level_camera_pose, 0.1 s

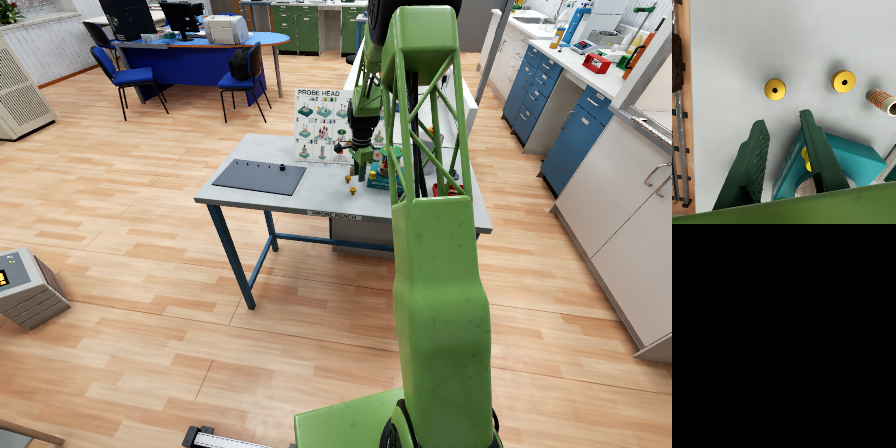R 86 610 894, 0 100 0, -35 0 94, 33. Base. Camera 679, 0 69 73, 100 0 0
R522653474500600500465500594033 B500500500

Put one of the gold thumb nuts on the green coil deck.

R518657471500600500458500591033
